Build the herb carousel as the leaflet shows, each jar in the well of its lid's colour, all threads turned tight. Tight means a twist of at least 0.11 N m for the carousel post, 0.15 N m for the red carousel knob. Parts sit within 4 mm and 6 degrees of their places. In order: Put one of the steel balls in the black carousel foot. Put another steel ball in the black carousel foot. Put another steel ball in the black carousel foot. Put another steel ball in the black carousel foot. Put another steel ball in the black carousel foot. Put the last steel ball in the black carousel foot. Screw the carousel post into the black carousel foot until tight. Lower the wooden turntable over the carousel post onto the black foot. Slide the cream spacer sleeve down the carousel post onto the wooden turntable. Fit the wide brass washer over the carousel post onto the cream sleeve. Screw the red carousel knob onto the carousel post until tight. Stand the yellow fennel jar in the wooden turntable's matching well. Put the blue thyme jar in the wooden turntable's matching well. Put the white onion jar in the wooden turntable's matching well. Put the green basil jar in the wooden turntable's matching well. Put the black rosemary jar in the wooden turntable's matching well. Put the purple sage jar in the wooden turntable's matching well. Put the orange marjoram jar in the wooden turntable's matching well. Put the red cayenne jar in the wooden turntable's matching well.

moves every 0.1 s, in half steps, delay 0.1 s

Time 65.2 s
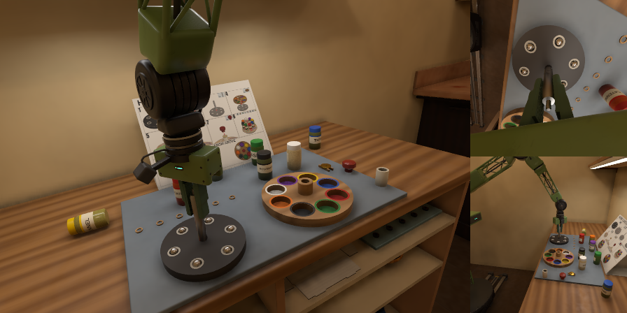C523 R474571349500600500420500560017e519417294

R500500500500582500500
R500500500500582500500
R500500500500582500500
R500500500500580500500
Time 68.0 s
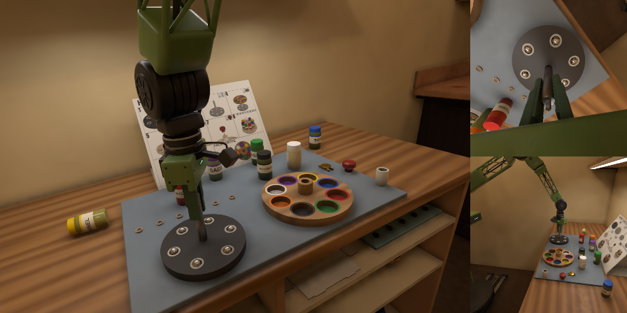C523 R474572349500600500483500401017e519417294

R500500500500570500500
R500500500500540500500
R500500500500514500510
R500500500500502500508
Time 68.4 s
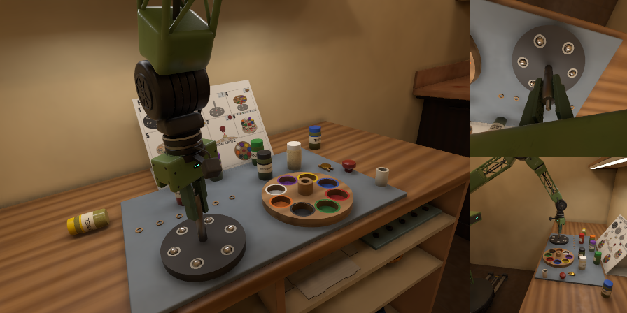C523 R474572349500600500439500421017e519417294

hold
hold
hold
hold
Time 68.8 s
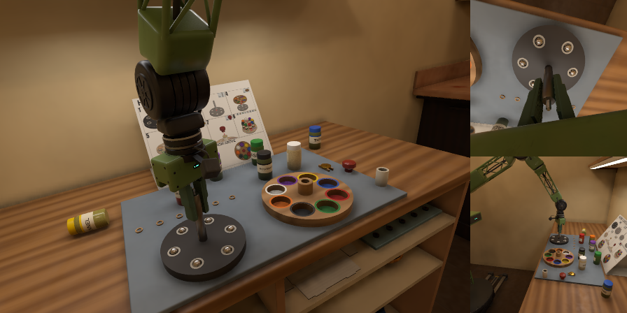C523 R474572349500600500439500421024e519417294

R500500500500490500500
R500500500500458500500
R500500500500430500500
R500500500500420500500
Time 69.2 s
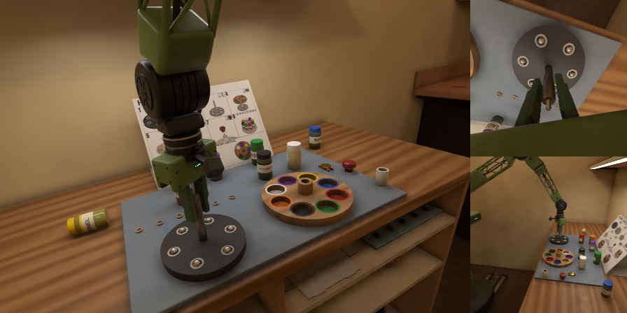C523 R474572349500600500450500413025e519417294

R500500500500418500500
R500500500500418500500
R500500500498418501500
R500500500498420501500
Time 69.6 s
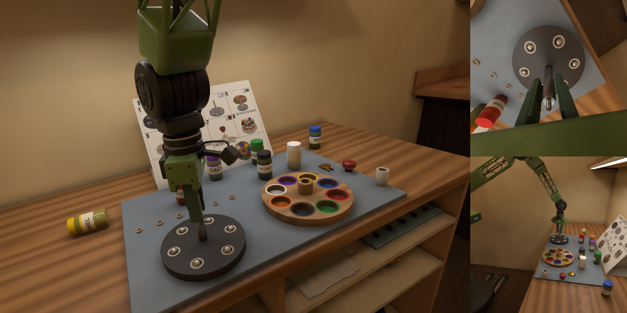C523 R474572349500600500509500400025e519417294

R500500500500420500500
R500500500500418500500
R500500500500418500500
R500500500500418500500
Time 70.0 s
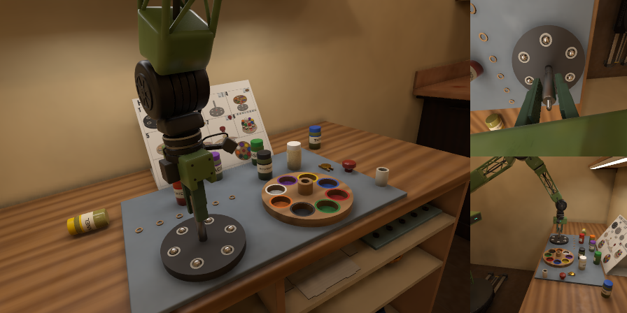C523 R474572349500600499565499424025e519417294

R500500500500418500500
R500500500500418500500
R500500500500418500500
R500500500500418500500
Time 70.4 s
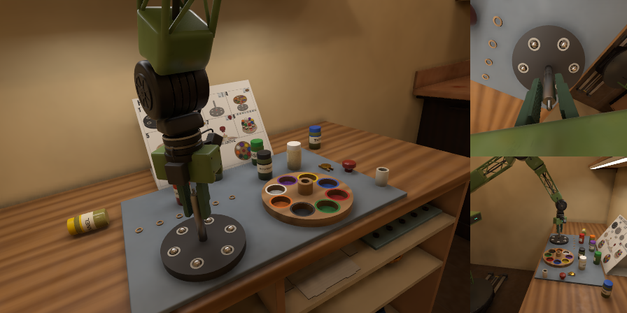C523 R474572349500600500597499475025e519417294

R500500500500420500500
R500500500500420500500
R500500500500418500500
R500500500500418500500
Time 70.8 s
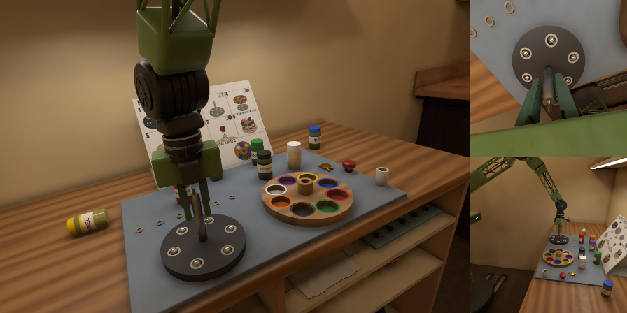C523 R474572349501600500594499535025e519417294

R500500500500418500500
R502500499500418500500
R500500500500418500500
R500500500500420500500
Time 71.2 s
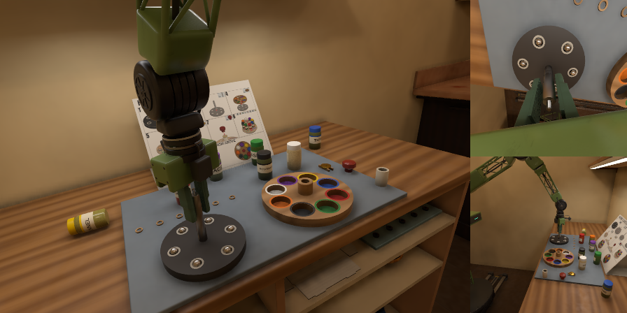C523 R474572349500600500556500583025e519417294

R500500500500420500500
R500500500500418500500
R500500500500418500500
R500500500500418500500
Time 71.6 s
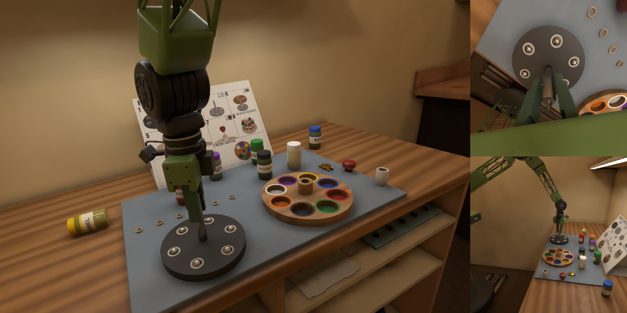C523 R474572349500600500498500600025e519417294

R500500500500418500500
R500500500500418500500
R500500500500418500500
R500500500500420500500
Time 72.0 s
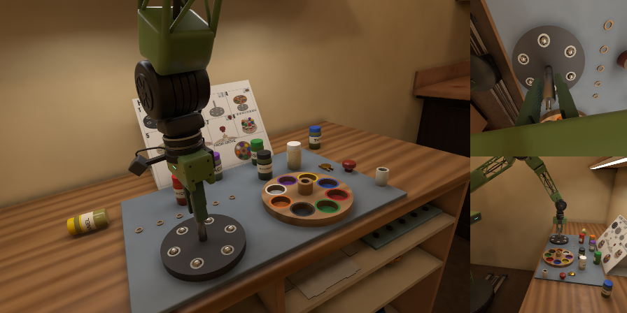C523 R474572349500600500441500580025e519417294

R500500500500420500500
R500500500500418500500
R500500500500418500500
R500500500500418500500
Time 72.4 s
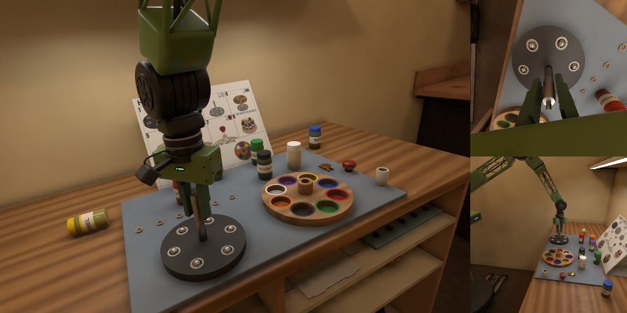C523 R474572349500600500405500532025e519417294

R500500500500418500500
R500500500500418500500
R500500500500434500500
R500500500500466500500
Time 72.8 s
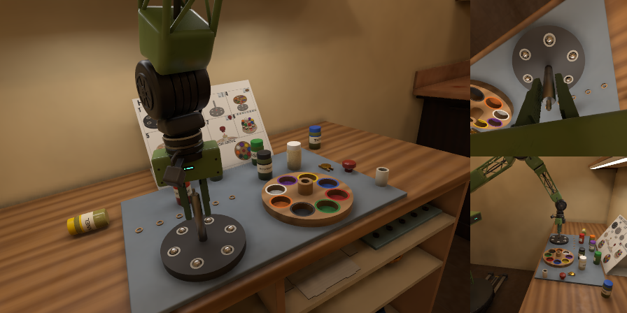C523 R474572349500600500404500471025e519417294

R500500500500492500475
hold
hold
hold
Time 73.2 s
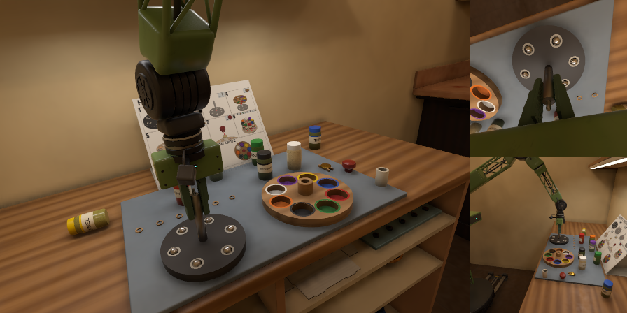C523 R474572349500600500410500457018e519417294

hold
hold
hold
hold
R500500500500534500500
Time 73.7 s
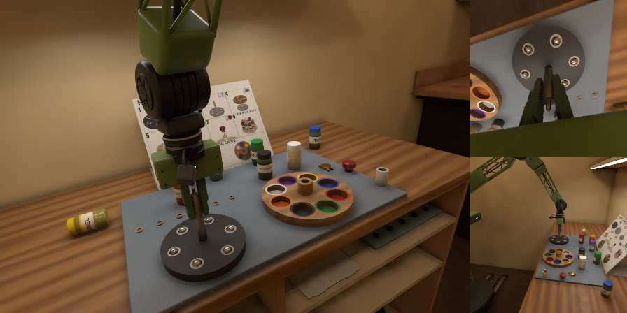C523 R474572349500600500410500457017e519417294

R500498500500568500500
R500498500500580500500
R500498500500582500500
R500498500500582500500
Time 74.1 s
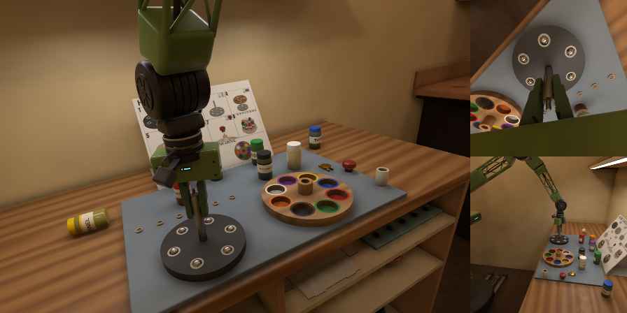C523 R474572349500600500400500504017e519417294

R500498500500582500500
R500498500500582500500
R500498500500582500500
R500498500500580500500
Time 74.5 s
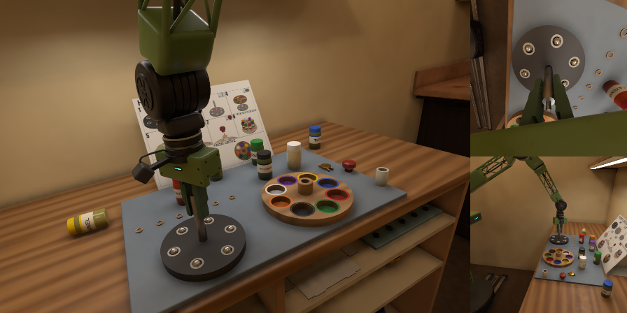C523 R474572349500600500421500561017e519417294

R500498500500580500500
R500498500500582500500
R500498500500582500500
R500498500500582500500
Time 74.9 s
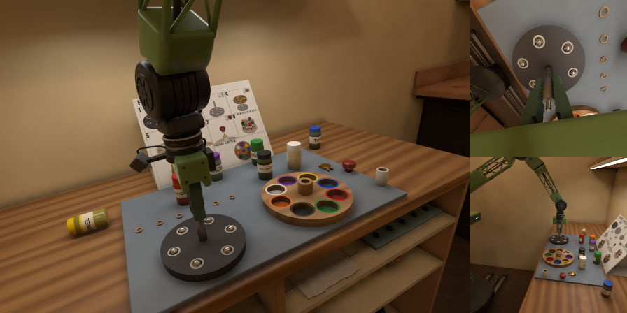C523 R474572349500600500470500595017e519417294

R500498500500582500500
R500498500500582500500
R500498500500582500500
R500498500500582500500
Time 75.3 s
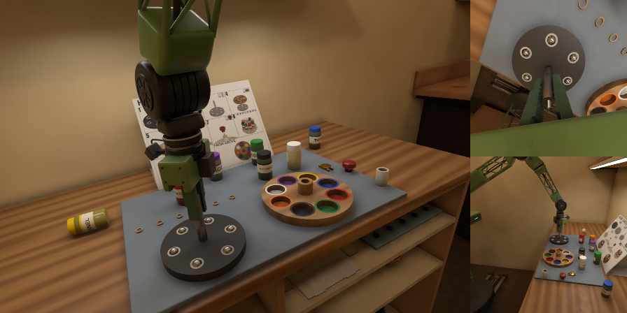C523 R474572349500600500531500595017e519417294

R500498500500582500500
R500500500500580500500
R500500500500580500500
R500500500500582500500
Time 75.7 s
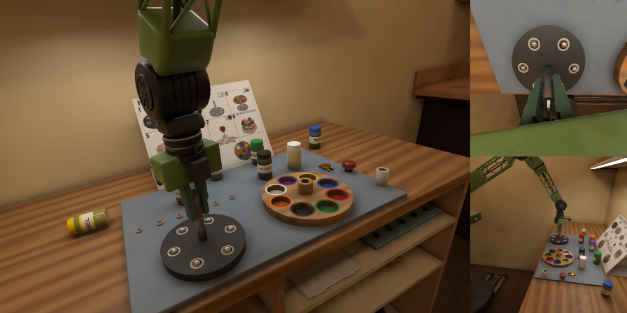C523 R474572349500600500580500561017e519417294

R500500500500582500500
R500500500500582500500
R500500500500582500500
R500500500500582500500
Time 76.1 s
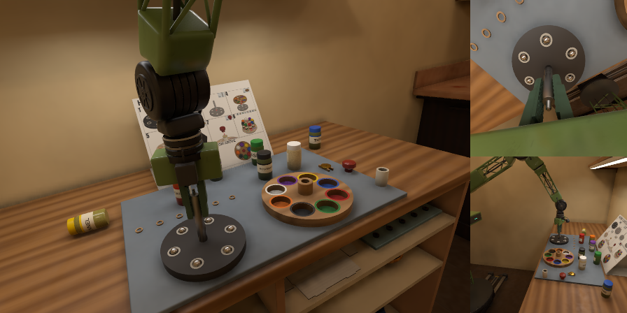C523 R474572349500600500600500503017e519417294

R500500500500582500500
R500500500500582500500
R500500500500582500500
R500500500500580500500
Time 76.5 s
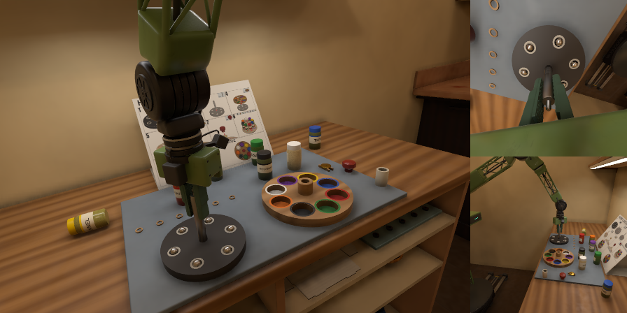C523 R474572349500600500583500445017e519417294

R500500500500580500500
R500500500500582500500
R500500500500582500500
R500500500500582500500
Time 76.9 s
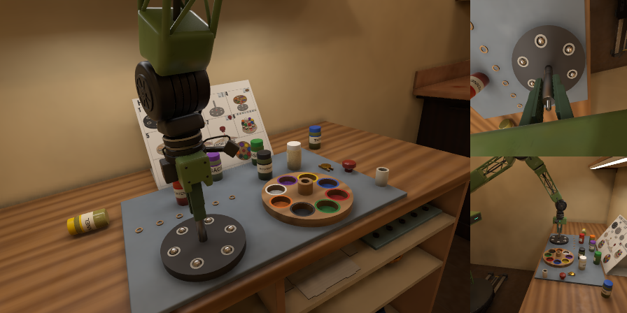C523 R474572349500600500537500407017e519417294

R500500500498582501500
R500500500498582501500
R500500500500582500500
R500500500500582500500
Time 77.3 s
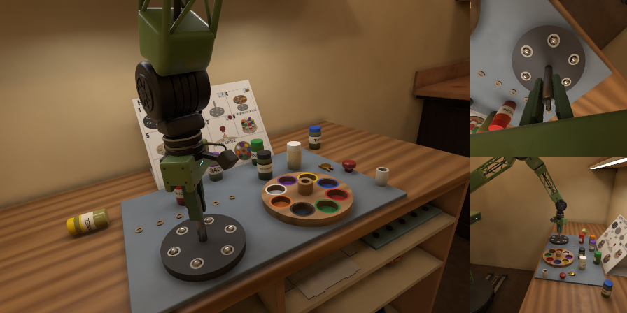C523 R474572349500600500476500403017e519417294

R500500500498572501500
R500500500500540500500
R500500500500512500510
R500500500498502501508
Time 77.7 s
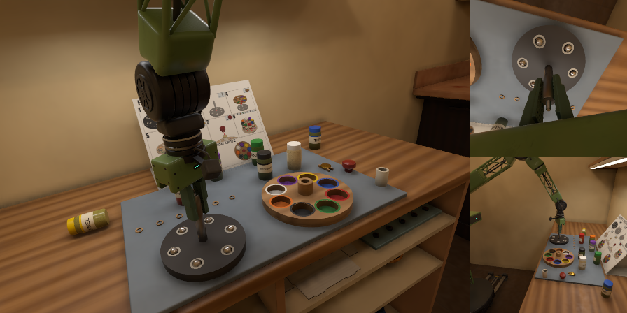C523 R474572349500600500439500420017e519417294

hold
hold
R500500500500488500500
R500500500500458500500
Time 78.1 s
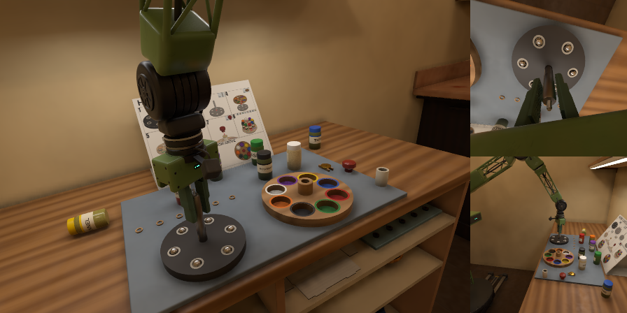C523 R474572349500600499441499419025e519417294

R500500500500432500500
R500500500500420500500
R500500500500420500500
R500500500501420502500
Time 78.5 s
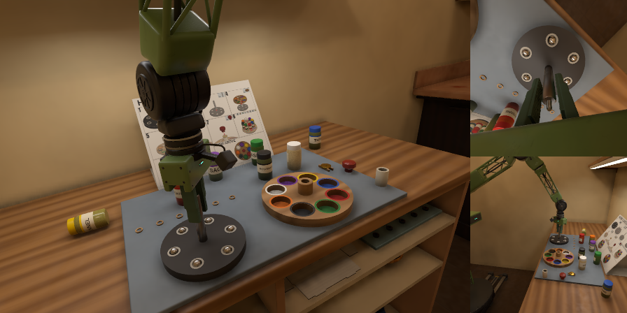C523 R474572349500600499485499401025e519417294

R500500500501418502500
R500498500500418500500
R500500500500420500500
R500500500500420500500
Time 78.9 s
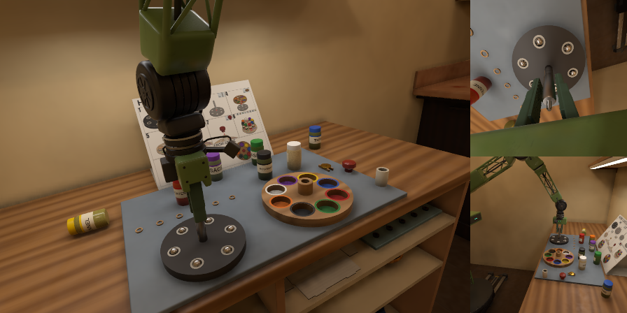C523 R474572349500600500545500411025e519417294

R500500500500420500500
R500500500500420500500
R500500500500420500500
R500500500500418500500
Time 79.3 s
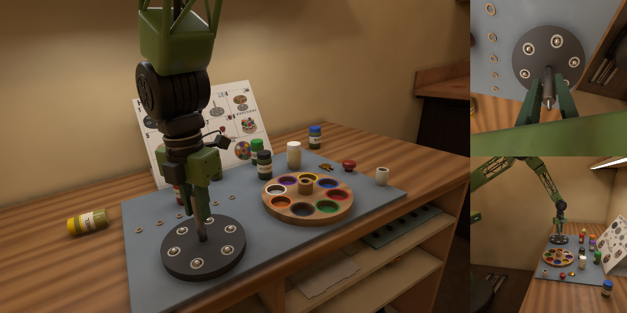C523 R474572349500600500588500452025e519417294

R500500500500418500500
R500500500500420500500
R500500500500420500500
R500500500500420500500
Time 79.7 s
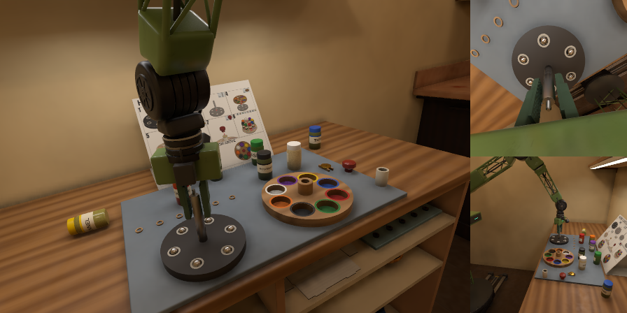C523 R474572349500600500599500511025e519417294

R500500500500424500500
R500500500500452500500
R500500500500484500475
hold
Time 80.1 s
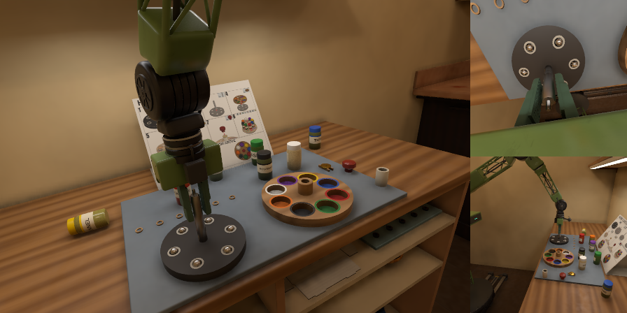C523 R474572349500600500585500552024e519417294

hold
hold
hold
hold
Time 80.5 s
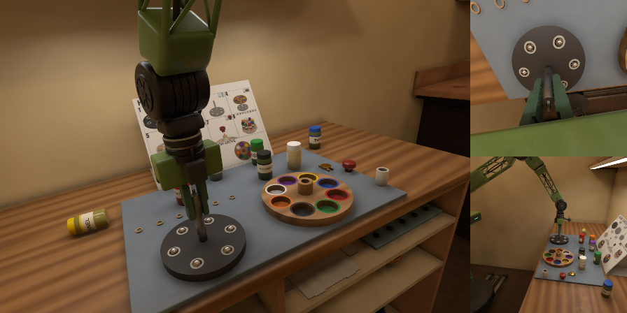C523 R474572349500600500585500552017e519417294

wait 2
R500500500500534500500
R502500499500568500500
R502500499500582500500
R500500500500584500500
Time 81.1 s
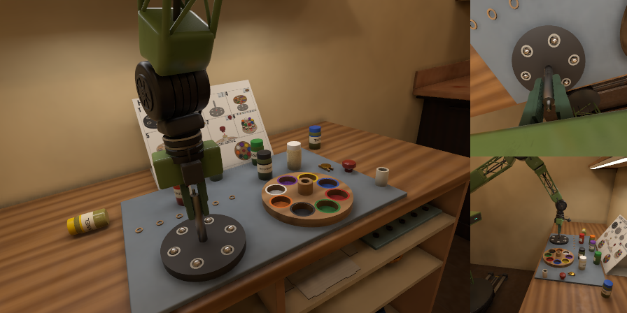C523 R474572349500600500596500529017e519417294

R500500500500584500500
R500500500500582500500
R500500500500582500500
R500500500500582500500
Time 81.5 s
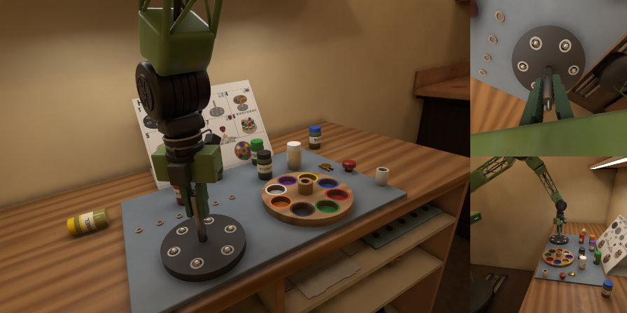C523 R474572349500600500595500468017e519417294

R500500500500582500500
R500500500500584500500
R500500500500584500500
R500500500500572500500
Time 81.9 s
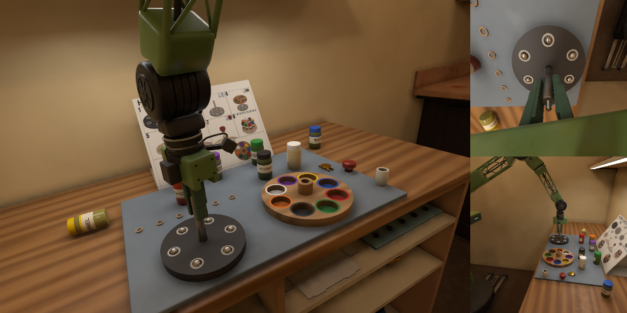C523 R474572349500600500558500419017e519417294

R500500500500552500500
R500500500500538500500
R500500500500534500500
R500500500500536500500
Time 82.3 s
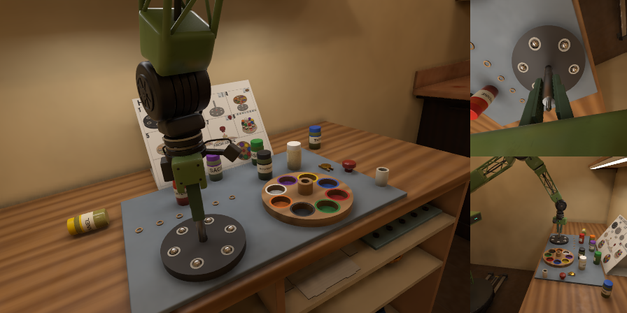C523 R474572349500600500520500402017e519417294

R500500500500536500500
R500500500500526500500
R500500500500514500500
hold
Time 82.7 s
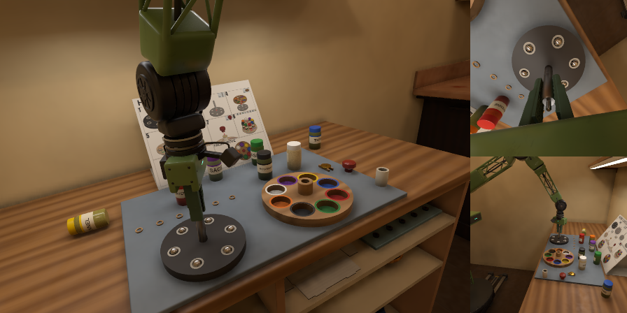C523 R474572349500600500497500400017e519417294

hold
hold
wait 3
R500500500500502500510
R500500500500502500509
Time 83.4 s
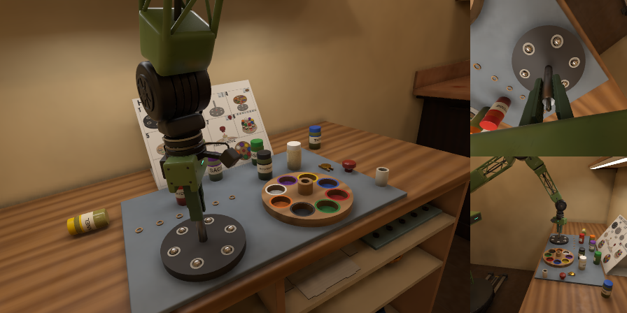C523 R474572349500600500495500400017e519417294

hold
hold
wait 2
R500488500500494500500
R500472500500484500500
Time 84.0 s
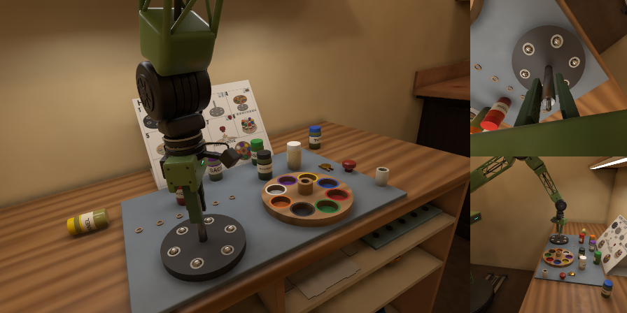C523 R474572349500600500494500400026e519417294

R500446500500472500500
R500426500500460500500
R504412502500450500500
R510414505499446498503
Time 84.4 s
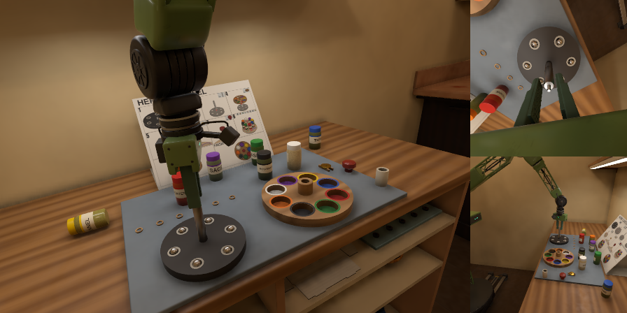C523 R474559349500600500519500402026e523407289

R525436515499444498500
R541464525500442500504
R558498535500442500500
R572520543500444500503
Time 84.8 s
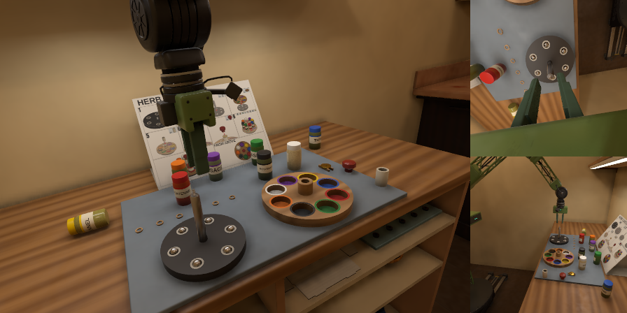C523 R479548352500600500554500416033e528401288

R580534547500444500500
R583540548500444500504
R583542548500444500500
R583542548499444498504
